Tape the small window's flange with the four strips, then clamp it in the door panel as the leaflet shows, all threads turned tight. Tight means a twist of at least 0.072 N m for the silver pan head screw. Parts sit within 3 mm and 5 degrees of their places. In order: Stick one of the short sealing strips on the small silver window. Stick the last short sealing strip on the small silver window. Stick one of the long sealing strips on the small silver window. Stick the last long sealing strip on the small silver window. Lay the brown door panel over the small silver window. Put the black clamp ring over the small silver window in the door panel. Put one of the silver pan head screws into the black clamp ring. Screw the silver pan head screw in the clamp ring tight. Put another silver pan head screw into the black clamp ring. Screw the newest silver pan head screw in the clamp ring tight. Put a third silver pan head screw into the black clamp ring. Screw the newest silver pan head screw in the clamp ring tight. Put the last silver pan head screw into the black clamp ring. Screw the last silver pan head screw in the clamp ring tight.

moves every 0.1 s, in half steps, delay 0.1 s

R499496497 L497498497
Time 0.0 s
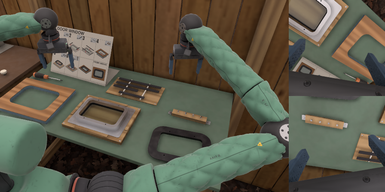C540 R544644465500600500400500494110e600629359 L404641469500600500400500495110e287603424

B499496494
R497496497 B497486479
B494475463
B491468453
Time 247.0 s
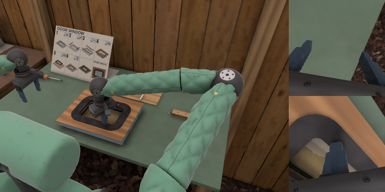C540 R453702441500600500427500432000e574622414 L356689477500600500465500406088e259648398

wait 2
R501498498
hold
R501500498
R501506498
R501510498500524500500e491500507
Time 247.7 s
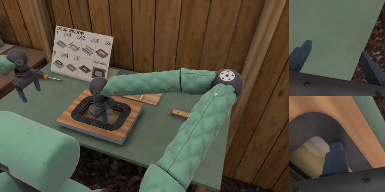C540 R453702441500600500430500429000e574624414 L356689477500600500465500406088e259648398

R501512498500564500500e488488504
R501514498500592500500e488488504
R501516498500602500500e488488504
R501518498500604500500e488486504
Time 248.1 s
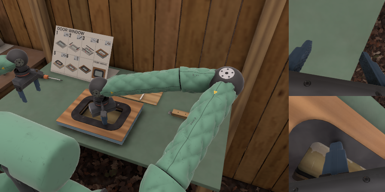C540 R453702441500600501407500463000e572620413 L356689476500600500465500406088e259648398

R501520496499604502500e487486501
R501520496499602502500e486486503
R501522496500604500500e483484504
R501524496500602500500e483484504
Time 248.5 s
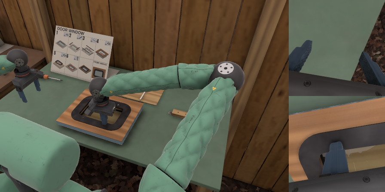C540 R452702441500600501408500539000e570613412 L356689477500600500465500406088e259648398

R501526496499602502500e483486504
R501528496499604502500e481484505
R501528496499602502500e479484504
R501530496497604501500e476484506
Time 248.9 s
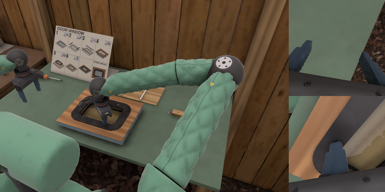C540 R452702442500600501461499592000e568606410 L356689476500600500465500406088e259648398

R501530496497604501500e474480505
R501530496500602500500e474480505
R501528496500604500500e473478504
R501528496499602502500e471476503
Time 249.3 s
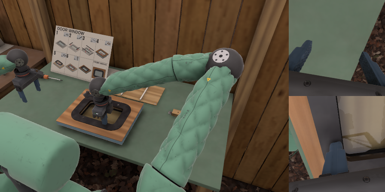C540 R453702442500600501537499593000e564598407 L356689476500600500465500406088e259648398

R501528496499602502500e466474504
R501528496500604500500e462470504
R501528496500602500500e458470503
R500528496499604502500e455468499
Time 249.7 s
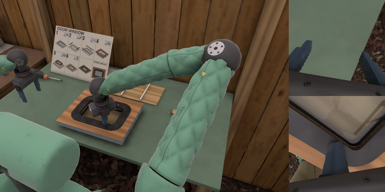C540 R453702442500600501591499541000e558589404 L356689476500600500465500406088e259648398

R500528496499604502500e452466500
R500528496499602502500e446464500
R500528496499604502500
R499528497500602500500
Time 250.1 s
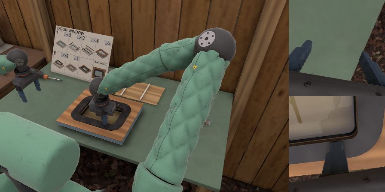C540 R453702441500600500593500465000e550578399 L356689477500600500465500406088e259648398

R501528498500606500500
R501528498499604502500
R501528498499604502500e418460491
R501522498502582501500e426466492
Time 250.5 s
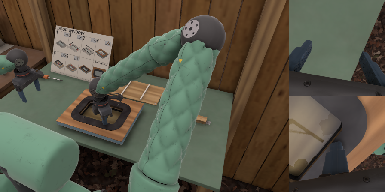C540 R453702441500600500543500410000e538567394 L356689476500600500465500406088e259648398

R501508498500540500500e462486498
R503500499e490500504
R503496499e497502507
R501494496502502501520e496502509
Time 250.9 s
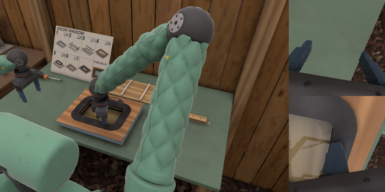C540 R452702441500600499508499400000e531561390 L356689477500600499465499406088e259648398

R500492496e496504509
R501494496502500501500e498506510
Re499508513
hold
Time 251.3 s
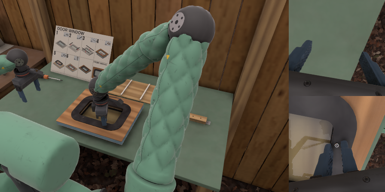C540 R452701441500600500507500400020e531561389 L356689476500600500465500406088e259648398

hold
hold
hold
hold
hold
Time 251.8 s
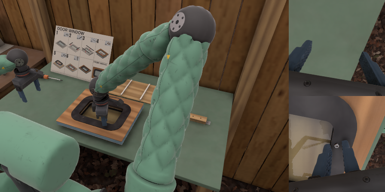C540 R453701441500600500507500400020e531561389 L356689477500600500465500406088e259648398

R501500498500456500500
R501500498500412500500
R503502499500398500500
R503500499500396500500
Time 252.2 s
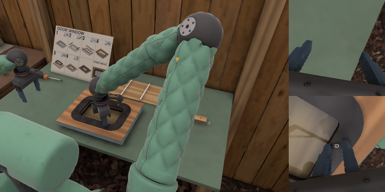C540 R452702441500600500547500412020e538566392 L356689477500600500465500406088e259648398

R501498496500396500500
R500498496500396500500e545560537
R500498496502396501500
R501500498502396501500
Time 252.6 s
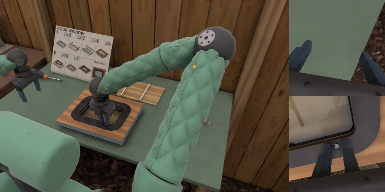C540 R452702441500600500596500472020e551578399 L356689477500600500465500406088e259648398

R503500499500398500500e533560530
R503500499500398500500
R501498498500398500500e526554527
R501498496500398500500
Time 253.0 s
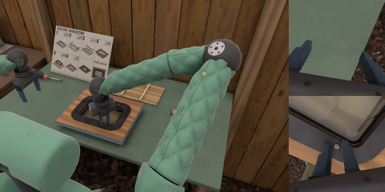C540 R453702441500600500588500548020e560590404 L356689477500600500465500406088e259648398

R501498496500396500500e520552525
R501500498500398500500
R501498498500398500500e515548521
R501498498500398500500
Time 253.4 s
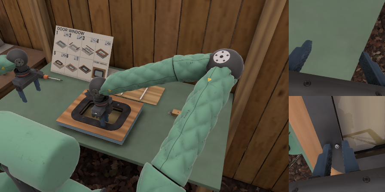C540 R453702441500600500528500596020e565600408 L356689477500600500465500406088e259648398

R501498496500398500500e512544520
R501498496500398500500
R501498498500398500500e510542517
R501500498500396500480
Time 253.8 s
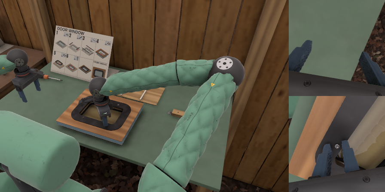C540 R452702441500600500453500588020e569608410 L356689477500600500465500406088e259648398

R501498498500396500500e507540516
R501498496500394500500
R501498496500398500500e505538515
R503498499500398500500
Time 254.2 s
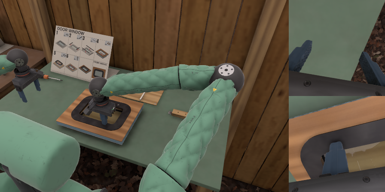C540 R452702441500600500404500527000e572616412 L356689477500600500465500406088e259648398

R503498499500398500500e503534514
R501498498500394500500
R501498498500398500500e501534513
R501500498500406500500
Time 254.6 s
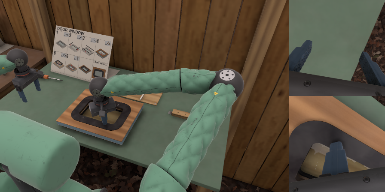C540 R452702441500600500413500451000e574623414 L356689477500600500465500406088e259648398

R501498496501440498500
R501498496500478500500
R501498498500496500500
hold
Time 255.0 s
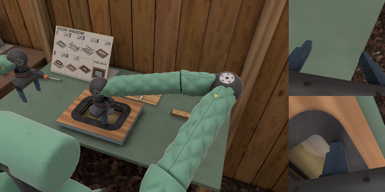C540 R453702441500600500436500423000e574627415 L356689477500600500465500406088e259648398

hold
R501504496
R501510496500508500500
R501510496500544500500e492494503
R501512496500582500500e490488503
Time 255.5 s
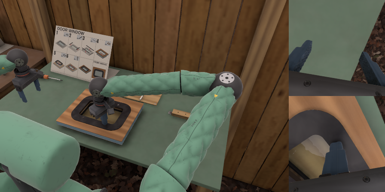C540 R452702441500600500434500425000e574627415 L356689477500600500465500406088e259648398

R501514498500600500500e490488503
R501516498500606500500e490486503
R501518498500604500500e490486503
R502520501499604502500e488486502
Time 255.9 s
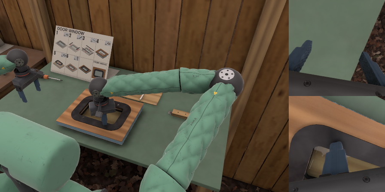C540 R453702441500600500401501484000e573621414 L356689476500600500465500406088e259648398

R502522501499608502500e488486502
R502524501500608500500e485488505
R502526501500606500500e485486505
R504528500502604501500e481484503
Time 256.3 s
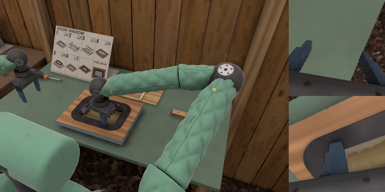C540 R452702441500600500419500559000e571615412 L356689476500600500465500406088e259648398

R504528500500606500500e483484504
R505530498500608500500e481486505
R503530497500606500500e479484504
R503530497500604500500e479482504
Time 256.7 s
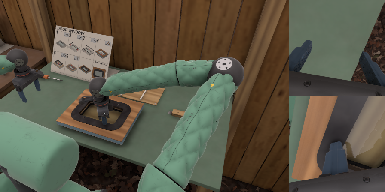C540 R452702442500600500484500599000e568608410 L356689477500600500465500406088e259648398

R503530497500608500500e476480506
R501530496500608500500e474476505
R501530496500606500500e471476503
R501530496500606500500e469474503
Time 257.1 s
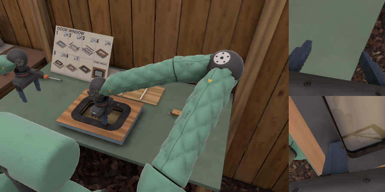C540 R453702441500600501558499581000e565600408 L356689476500600500465500406088e259648398

R501530498499606502500e466472504
R501530498499606502500
R501530498500608500500
R501530498500608500500e455466499
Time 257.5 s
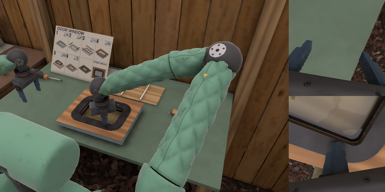C540 R453702441500600500599500517000e560591405 L356689476500600500465500406088e259648398

R501530498500604500500
R503530499500606500500
R503530499500606500500
R503528499500604500500e435456496
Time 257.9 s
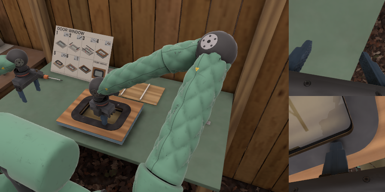C540 R452702441500600500581500441000e552581401 L356689476500600500465500406088e259648398

R503528499500606500500e428452493
R503526499500600500500e429458493
R503516497500564500500e455478499
R503504497
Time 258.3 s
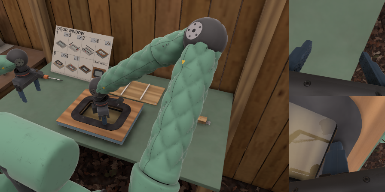C540 R452702442500600500518500402000e540569395 L356689477500600500465500406088e259648398

R503498497
R503494497502502501520
hold
R500494494
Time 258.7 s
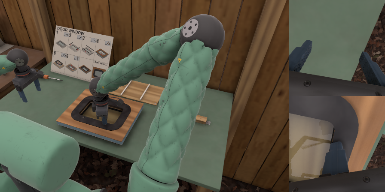C540 R453702442500600500508500400001e539567393 L356689477500600499465499406088e259648398

hold
R501498498
hold
hold
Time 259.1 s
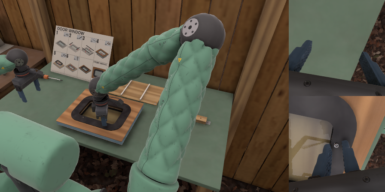C540 R452701441500600500508500400020e539567393 L356689477500600500465500406088e259648398

hold
hold
R501488496
R501478496500500500540
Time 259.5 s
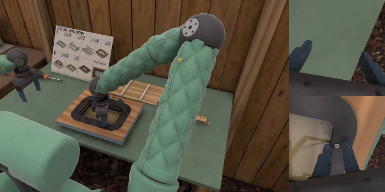C540 R452701441500600500508500400020e539567393 L356689477500600500465500406088e259648398

R503466497500500500540
R505454498500500500540
R512434492500498500540
R523420486500498500540
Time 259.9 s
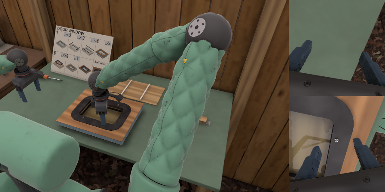C540 R453693441500600500508500400070e542565389 L356689477500600500465500406088e259648398

R538418476500498500531
R551422471500496500500
R554438468500494500500e583528464
R553450470e585540476
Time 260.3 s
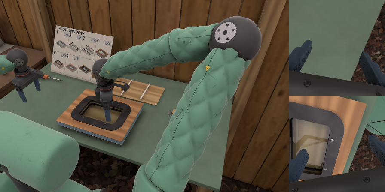C540 R462676436500600501510501401110e554562375 L356689476500600500465500406088e259648398

R548460476498496499500e565530477
R536468480e546526486
R524476484500498500500e539530499
R515484489e529528507
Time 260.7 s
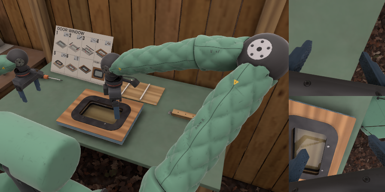C540 R471668431500600500513500401110e570569368 L356689477500600500465500406088e259648398

Re510516513
R503498497
hold
R501498496
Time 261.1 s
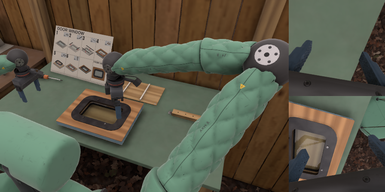C540 R472667430500600500513500401110e575572367 L356689477500600500465500406088e259648398

hold
hold
hold
hold
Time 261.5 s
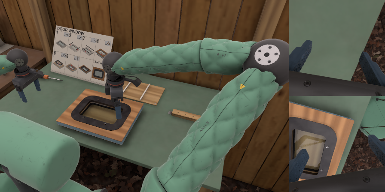C540 R472667430500600500513500401110e575572367 L356689477500600500465500406088e259648398

hold
hold
hold
hold
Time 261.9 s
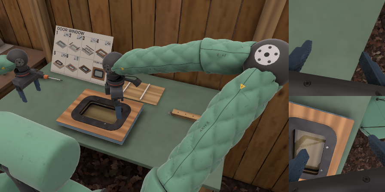C540 R472667430500600500513500401110e575572367 L356689477500600500465500406088e259648398

done
